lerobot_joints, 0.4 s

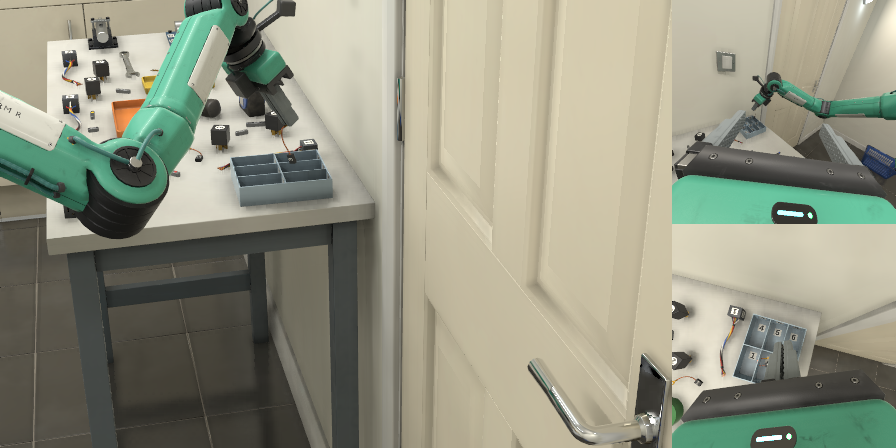R joints 52 30 -42 92 -147 92 33, 737 -248 129, 50 -9 -86, 0 -99 10, 2. L joints 21 22 5 135 -91 75 -18, 463 134 349, 32 -94 -7, -95 -32 2, 110. Torso joints 670. Camera -167 -1612 714, 53 73 -43, 80 -59 -2
{"right_j1.pos": 52.1, "right_j2.pos": 30.4, "right_j3.pos": -42.2, "right_j4.pos": 91.9, "right_j5.pos": -147.3, "right_j6.pos": 92.4, "right_j7.pos": 33.4, "right_grip.pos": 2, "left_j1.pos": 21.3, "left_j2.pos": 21.7, "left_j3.pos": 5.1, "left_j4.pos": 135.2, "left_j5.pos": -90.5, "left_j6.pos": 74.9, "left_j7.pos": -18.3, "left_grip.pos": 100, "t1.pos": 670.4}

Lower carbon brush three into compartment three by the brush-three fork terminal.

{"right_j1.pos": 53.6, "right_j2.pos": 35.2, "right_j3.pos": -53.6, "right_j4.pos": 99.6, "right_j5.pos": -155.6, "right_j6.pos": 92.2, "right_j7.pos": 64.7, "right_grip.pos": 3, "left_j1.pos": 21.3, "left_j2.pos": 21.7, "left_j3.pos": 5.1, "left_j4.pos": 135.2, "left_j5.pos": -90.5, "left_j6.pos": 74.9, "left_j7.pos": -18.3, "left_grip.pos": 100, "t1.pos": 670.4}
